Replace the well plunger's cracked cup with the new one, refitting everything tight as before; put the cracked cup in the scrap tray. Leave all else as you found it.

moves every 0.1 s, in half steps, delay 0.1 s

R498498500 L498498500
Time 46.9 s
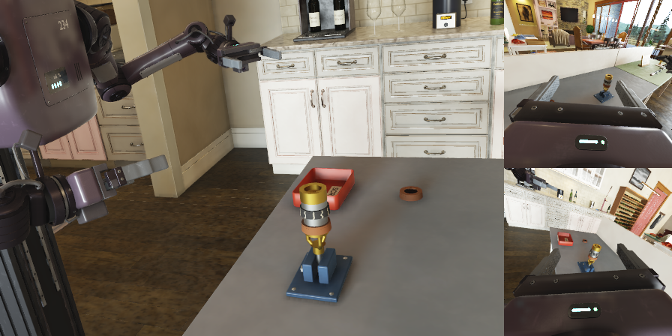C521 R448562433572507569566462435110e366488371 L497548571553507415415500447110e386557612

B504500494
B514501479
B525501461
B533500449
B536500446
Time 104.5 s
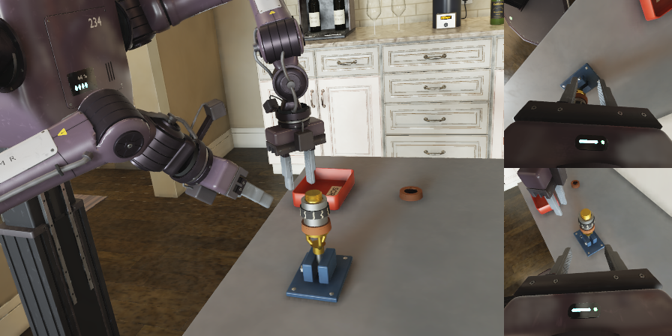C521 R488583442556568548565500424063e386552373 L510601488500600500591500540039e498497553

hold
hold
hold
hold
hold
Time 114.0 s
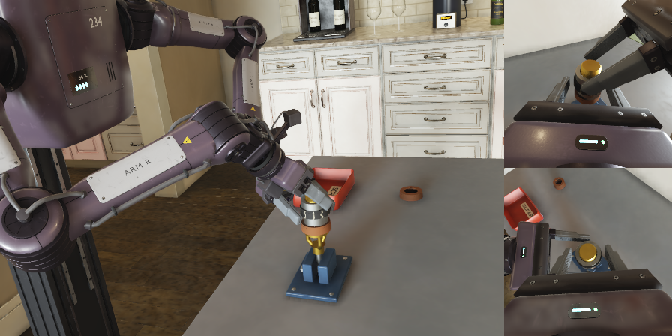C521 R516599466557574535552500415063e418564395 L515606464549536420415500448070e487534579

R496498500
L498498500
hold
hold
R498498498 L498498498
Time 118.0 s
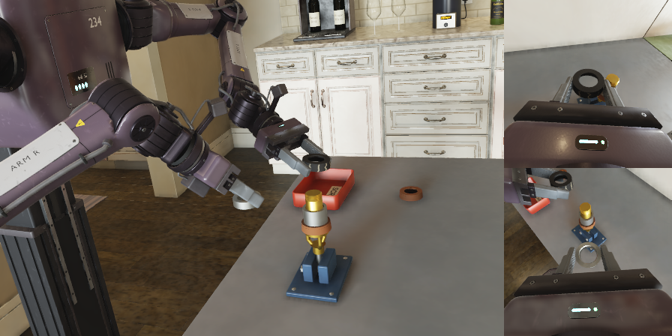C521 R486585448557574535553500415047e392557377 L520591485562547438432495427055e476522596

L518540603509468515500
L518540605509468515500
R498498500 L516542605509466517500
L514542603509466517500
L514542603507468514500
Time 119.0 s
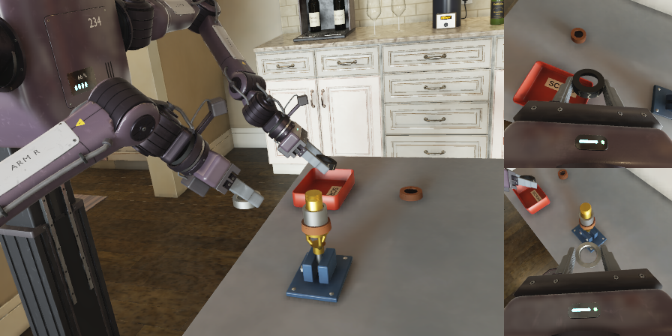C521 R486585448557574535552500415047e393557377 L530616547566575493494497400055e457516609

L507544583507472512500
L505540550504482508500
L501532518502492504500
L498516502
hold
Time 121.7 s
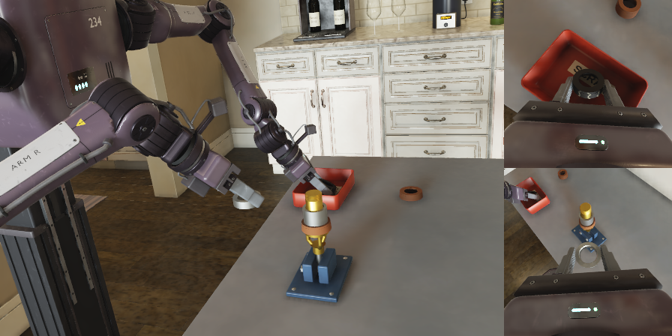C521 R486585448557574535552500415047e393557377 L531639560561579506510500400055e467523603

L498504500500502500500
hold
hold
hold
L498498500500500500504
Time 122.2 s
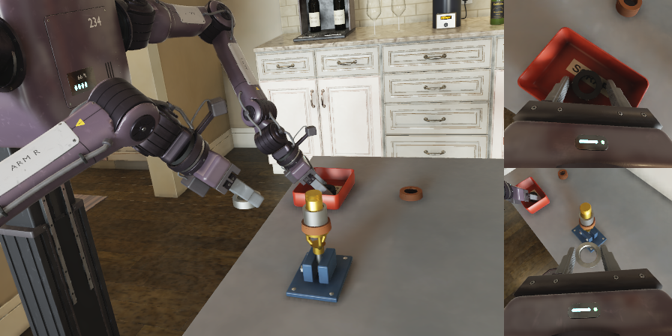C521 R486585448557574535552500415047e393557377 L530639560561579506509500400072e467524603

L494486498
L490472497
L486452497
L490440495
L519448487500504498500
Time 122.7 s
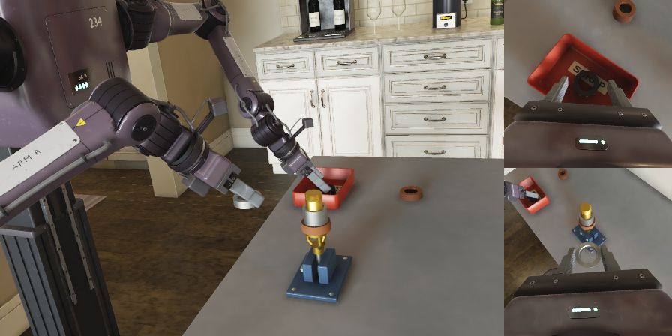C521 R486585448557574535552500415047e393557377 L529632560561579506509500400076e463521605

L553466477500506494500
L580484473500506494500
L592496471500506494500
L594502469498508492500
L592502471500508492500
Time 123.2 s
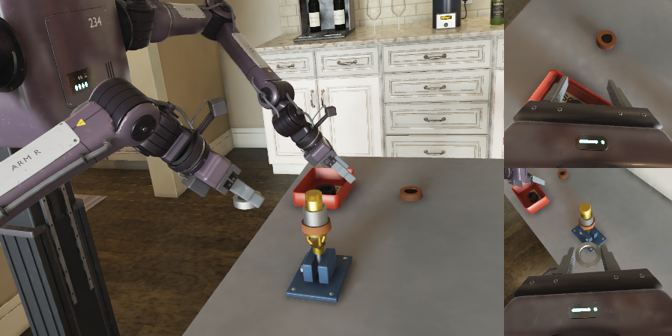C521 R486586448557574535552500415047e393557377 L551626553566575501503500400076e470523601

L592500473500508492500e553516453
L594500471500508492500
L596498472500508492500
L588504473500508494500
L569516478500506494500
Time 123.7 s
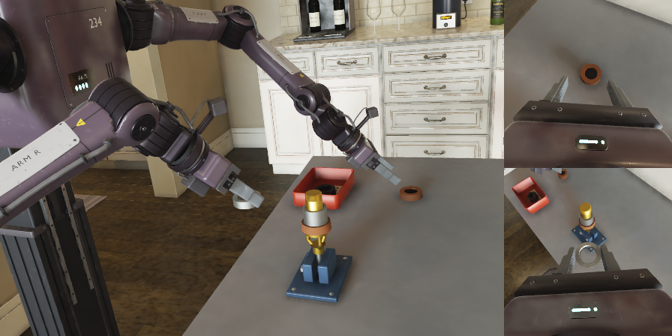C521 R486585448557574535552500415047e393557377 L577628545571571496495500400076e483528587

L547528485500504494500
L522530493
L502528498
L496514500
L496502500
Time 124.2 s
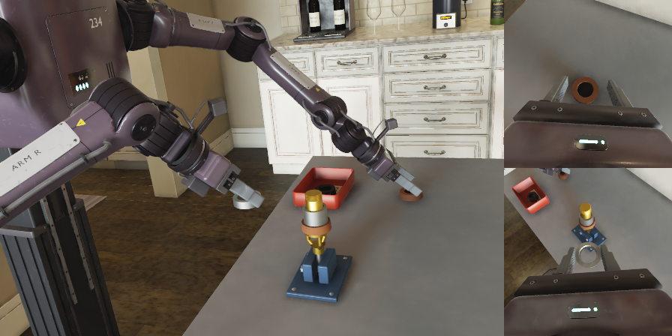C521 R486585448557574535552500415047e393557377 L584635543572569495493500400076e487535579

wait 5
L496496500
hold
hold
hold
L496508502500500500492
L496518506
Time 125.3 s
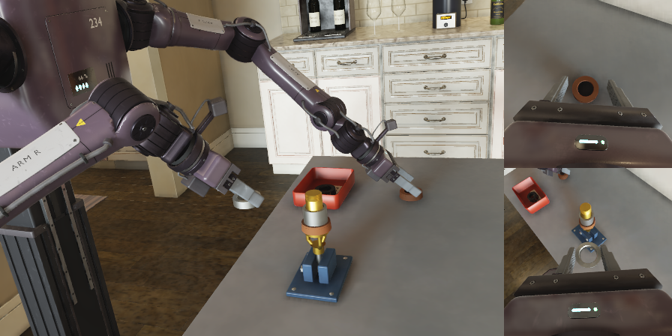C521 R486585448557574535552500415047e393557377 L584635543572569495493500400076e487535578

L496522504
L496518502
L496510500
hold
hold
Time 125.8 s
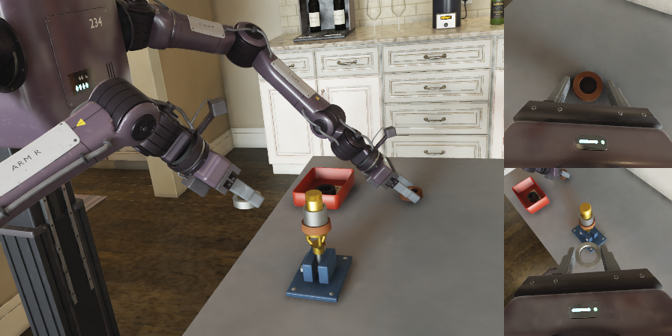C521 R486585448557574535552500415047e393557377 L584640544572569495493500400068e487538576

L498500500500500500481
hold
hold
hold
hold
hold
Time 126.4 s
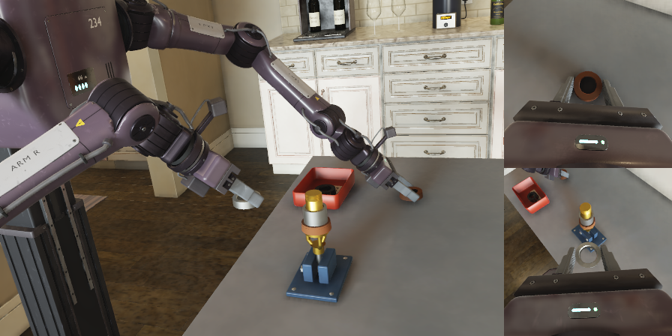C521 R486585448557574535552500415047e393557377 L584640544572569495493500400052e487538576

hold
hold
L498484500
L494468496
L483450481498504500500
L468440464498510500500
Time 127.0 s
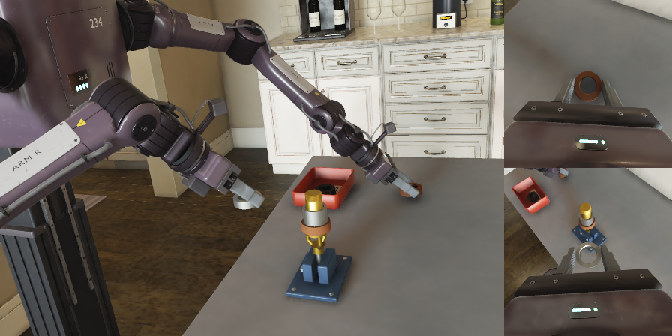C521 R486585448557574535552500415047e393557377 L582634542572569494492500400052e486534580

L451440447500516500500
L440444432500518500500
L436448426500520500500e491474519
L436448424500520500500e493474516
L434448426500520500500e493480514
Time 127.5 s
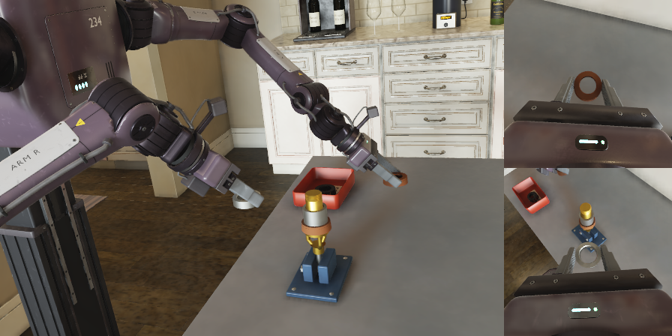C521 R486585448557574535552500415047e392557377 L568620526570569483477500403052e483527588

L434450428500520500500e493484512
L436448428500520500500
L434448426500520500500
L434450426500518500500
L434452426500520500500
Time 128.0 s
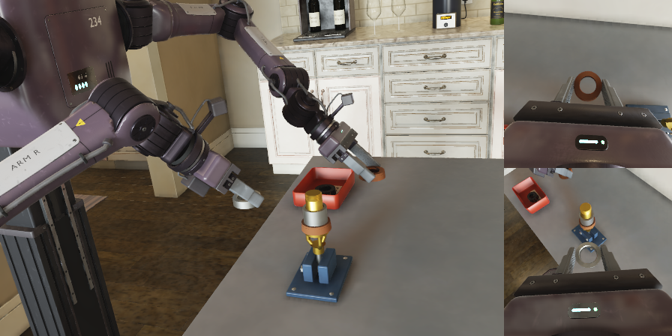C521 R486585448557574535552500415047e392557377 L548605504565569469457500410052e480521592

L434452424500520500500
L432452424500520500500
L430454426500520500500e521488475
L430456426500520500500
L430460424500518500500
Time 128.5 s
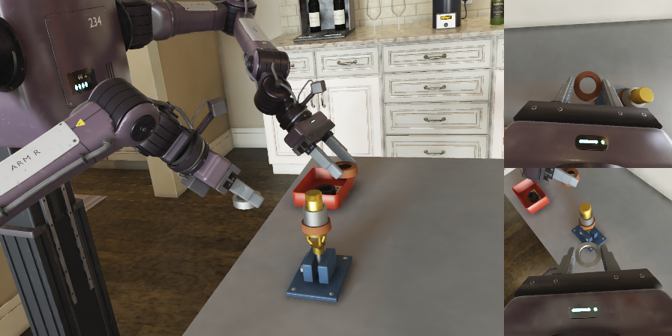C521 R486585448557574535552500415047e392557377 L532593485559569458442500419052e483520589

L430466424500518500500
L436478428500518500500
L444492439500516500500
L464510464500510500500
L485522487
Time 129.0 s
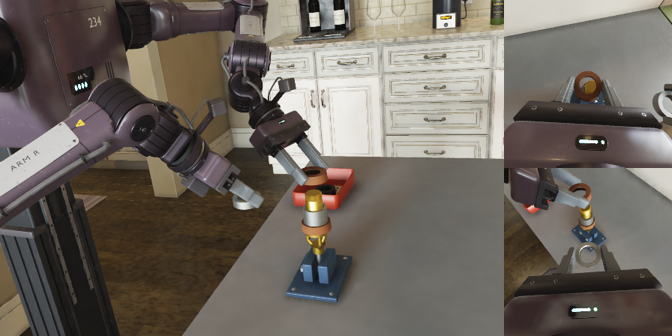C521 R486585447557574535552500415047e393557377 L515589466551569449429500429052e492521576

L496518500498502500500
hold
hold
hold
L500506496e505496488
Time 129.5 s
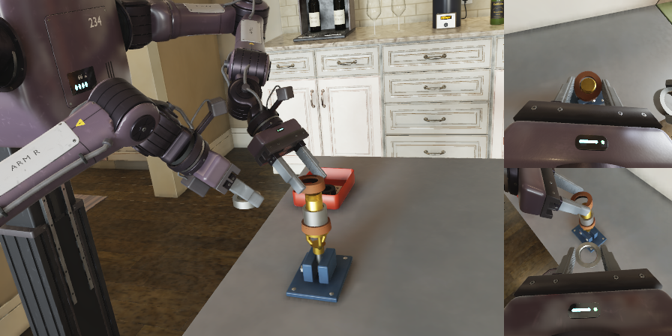C521 R486585448557574535552500415047e392557377 L514591466551569448429500430052e491522576

L502512492
L502516492
L500518496
L498516498
L498518500
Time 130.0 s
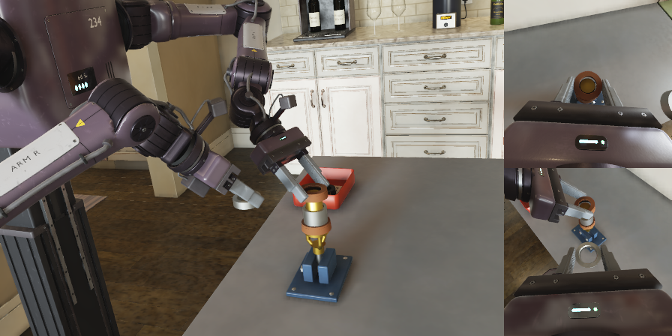C521 R486585448557574535552500415047e393557377 L515596464551569448429500430053e492523574

L498524502
L498532502
L498542502
L498540502
L496532502
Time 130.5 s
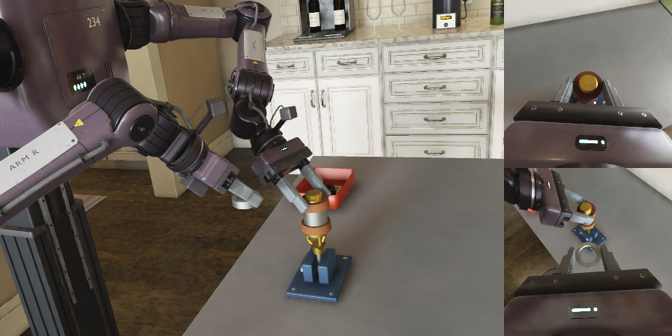C521 R486585448557574535552500415047e393557377 L515601464552568448429500430054e492525573

L496526502
hold
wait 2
L496508502502502502517
L496502502
L496502502502502502500
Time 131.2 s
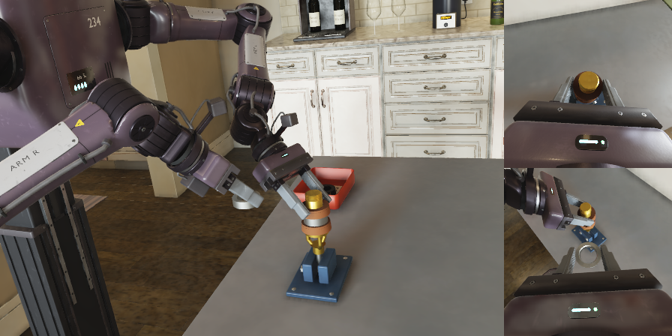C521 R486585448557574535552500415047e393557377 L515603464551568448429500430055e492526573

hold
hold
R500498500 L496498502500500500514
R508498500 L487496511
R522500501 L479492523
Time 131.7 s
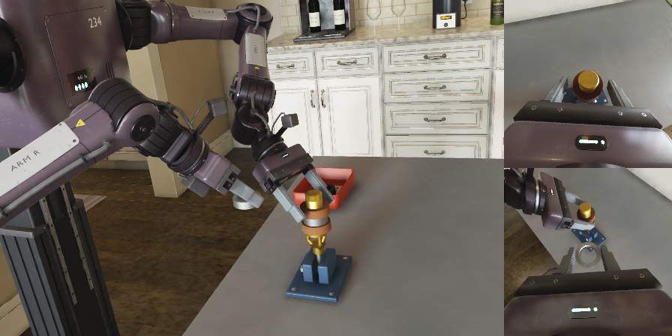C521 R487585447557574535552500415047e393557378 L515603464550569448428500430076e492526574

R546500501 L470484540498498498500
R568500504 L471474552496494494500
R579502519 L494450560491484485500
R578502533 L524428562483476477500
R569502552 L544422565482472471500
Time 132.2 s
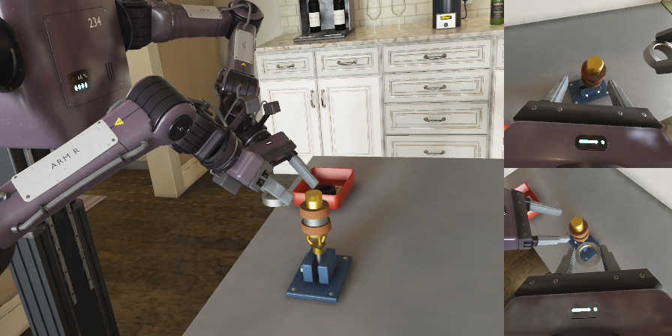C521 R503586450557575535553500415047e409559385 L511595477560562449435501424076e483523589

R556502565 L552426571482470471500e472494534
R538506564 L556440575482470473500e479504523
R523510555 L554454573482472473500e483516513
R510516533500500498500 L541470558487480479500
R501518510 L526482538493486486500
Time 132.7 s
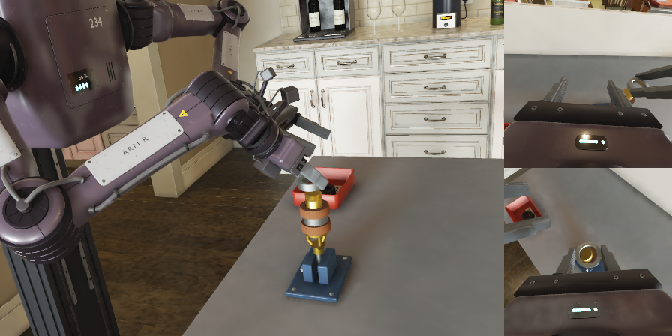C521 R516589466557574535553500415047e422561395 L525579497584536460457500410076e475524596

R496512500 L511492515496492492500
hold
R496498498
hold
hold
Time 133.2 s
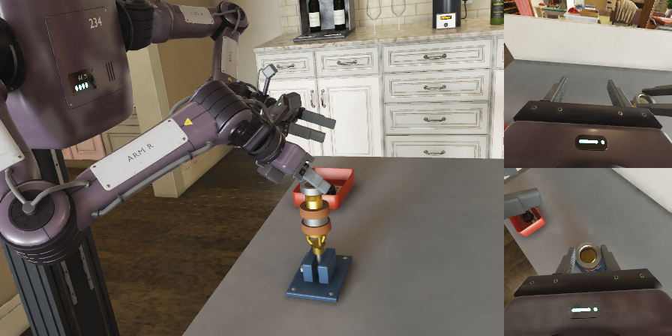C521 R516591466557574535553500415047e421561395 L528577500588531463461500408076e476525595

L496498500
hold
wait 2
R496502500
R496508500
R496514498
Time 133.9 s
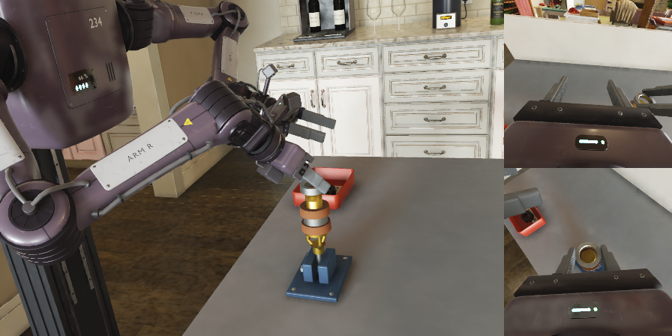C521 R516592466557574535553500415047e420562395 L528577500588531463461500408076e476525596

R496516498
R496522498
R496526498
R498520500
R498512500
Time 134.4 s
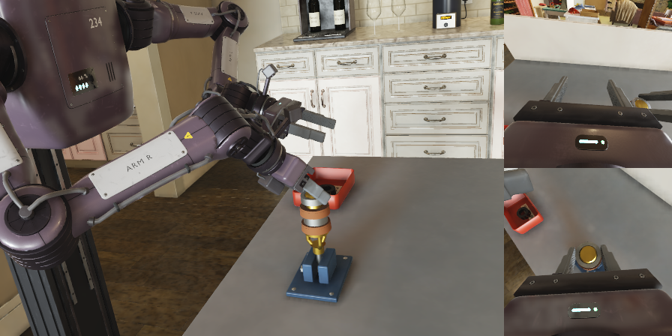C521 R516598466557574535552500415047e418563395 L528577500588531463461500408076e476525596

R496506500
hold
hold
R496500498500502500519
hold
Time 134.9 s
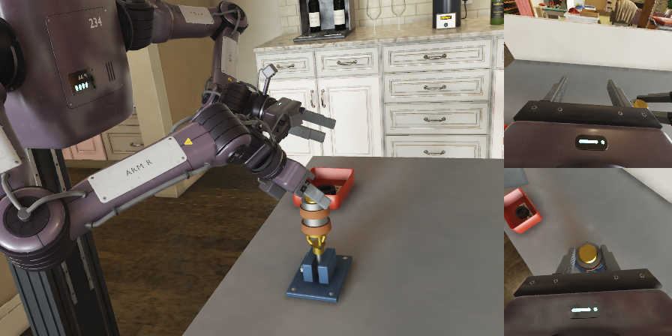C521 R516599466557574535552500415047e418563395 L528577500588531463461500408076e476525596

hold
R498498500
hold
R496494500500500500506
R490486495
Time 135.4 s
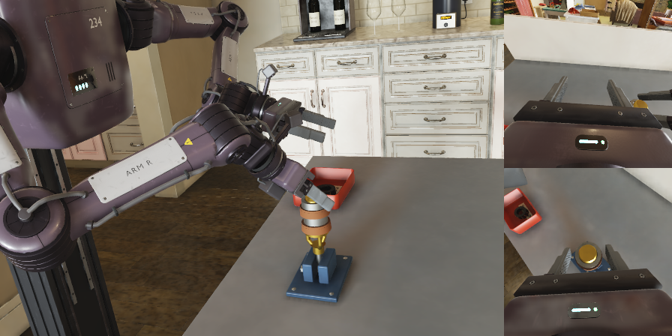C521 R516599466557574534552500414072e418564395 L528577500588531463461500408076e476525596

R485472489500502498500e494500496
R477458477500506496500e485498487
R468452462500512494500e471494474
R464460436501522488500e440496458
R461474412503530482500e409498449
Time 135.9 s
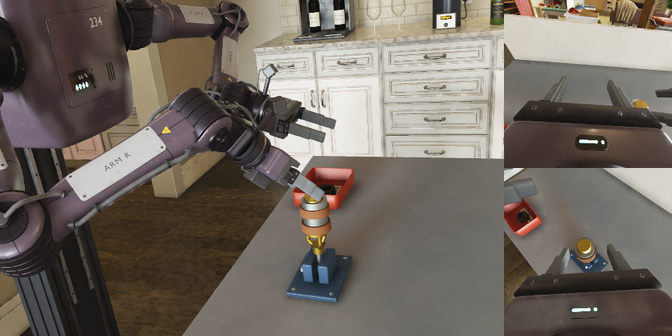C521 R510590460563572530545498411072e414563391 L528577500588531463461500408076e476525595

R460480401503534478500
R460480399501536478500
R460480399501536478500
R458482397501536478500
R458482397501538478500
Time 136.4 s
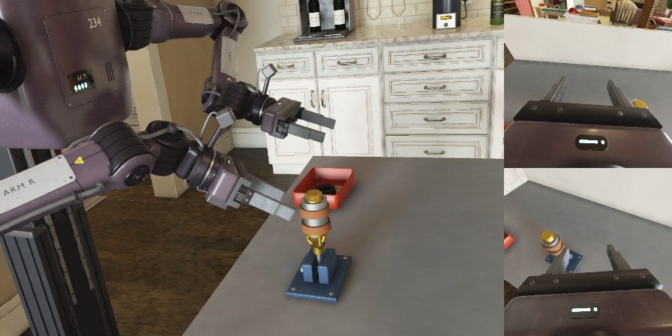C521 R499584432582557507513494401072e385558377 L528577500588531463461500408076e476525596

R458480399501538478500
R456480397501536478500
R456482397501536478500
R458482401499536478500
R461484412499534480500
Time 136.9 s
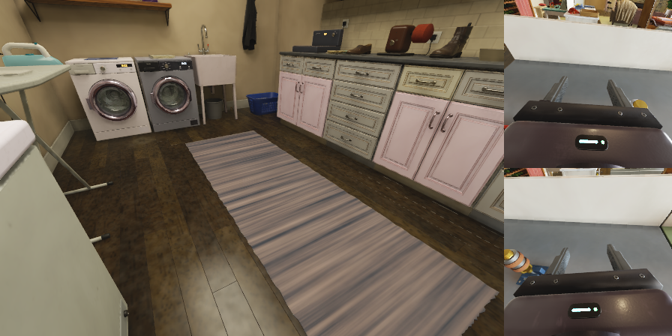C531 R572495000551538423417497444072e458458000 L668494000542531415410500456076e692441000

R436488469490526487500
R457492480494516492500
R480496490
hold
hold
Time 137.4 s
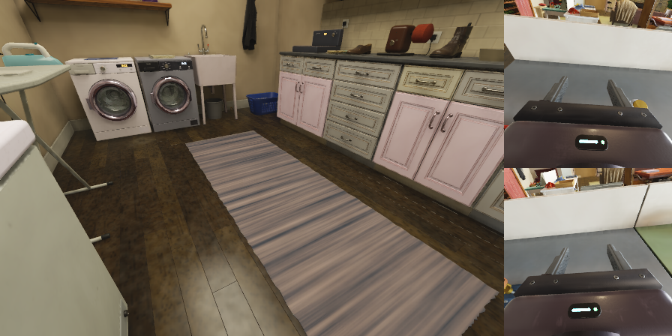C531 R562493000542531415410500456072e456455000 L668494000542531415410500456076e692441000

hold
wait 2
R500500503
R501500504
hold
R500500503
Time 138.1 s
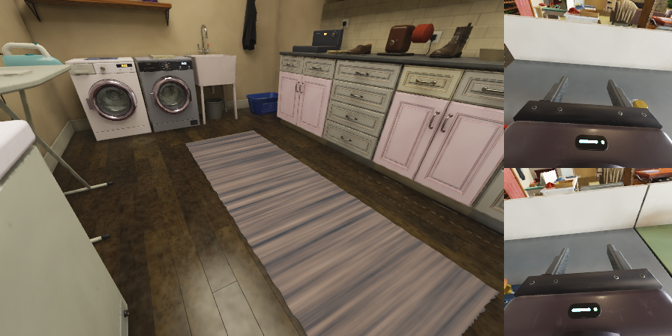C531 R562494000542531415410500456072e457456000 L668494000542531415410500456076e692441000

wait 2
B500500502
B500502506
B500503513
B499505519
B499507526
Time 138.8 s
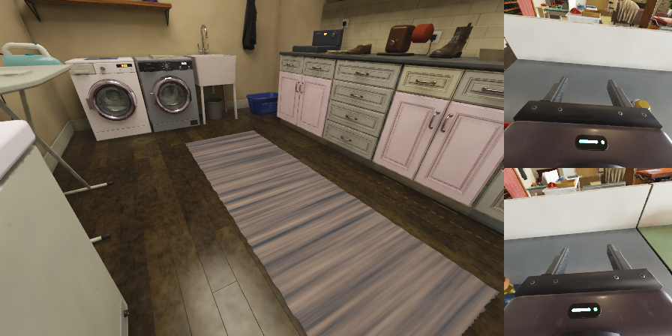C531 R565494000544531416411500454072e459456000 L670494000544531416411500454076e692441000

B499509533
B499510539
B498511544
B498512549
B498514555
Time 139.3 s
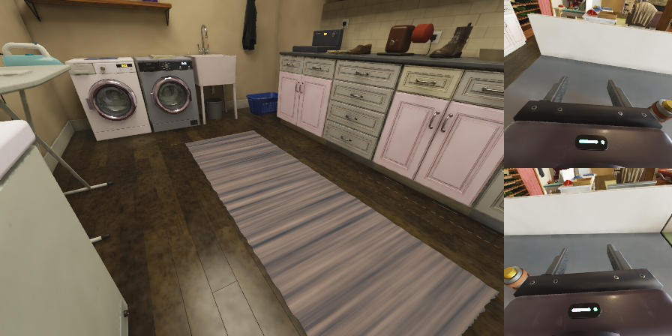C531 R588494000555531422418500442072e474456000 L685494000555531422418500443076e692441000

B498515560
B497516564
B497517568
B497518572
B497519575
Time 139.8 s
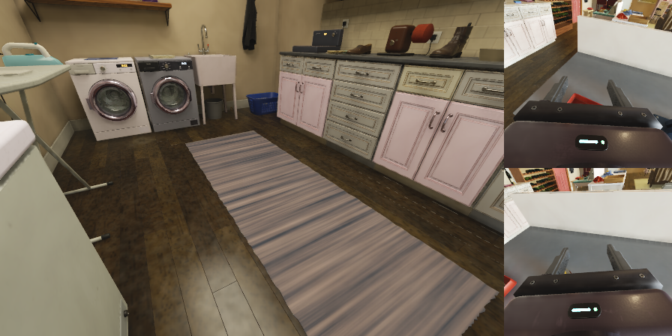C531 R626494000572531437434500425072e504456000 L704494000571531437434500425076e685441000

B496519577
B496520579
B496520580
B497521581
B497521582
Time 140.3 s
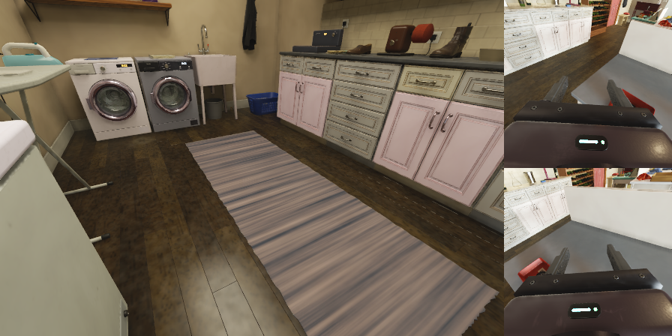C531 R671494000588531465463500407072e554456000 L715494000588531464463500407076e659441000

B496520582
B496520582
B496520580
B497520578
B497519576
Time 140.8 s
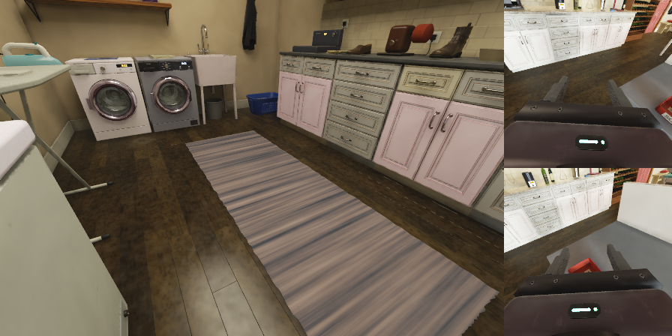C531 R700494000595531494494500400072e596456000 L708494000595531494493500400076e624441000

B497518573
B497517570
B497517566
B497516561
B498514557
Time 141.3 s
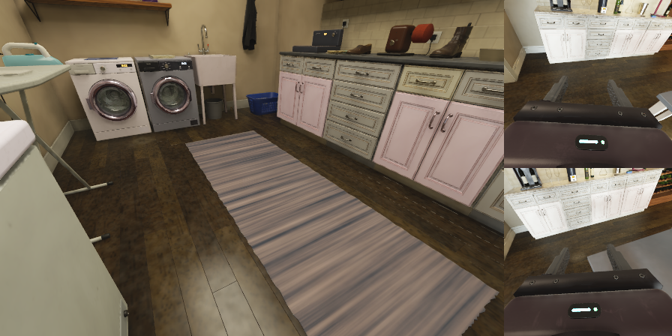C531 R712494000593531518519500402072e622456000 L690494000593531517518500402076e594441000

B498513552
B498512547
B498510540
B499509535
B499507529
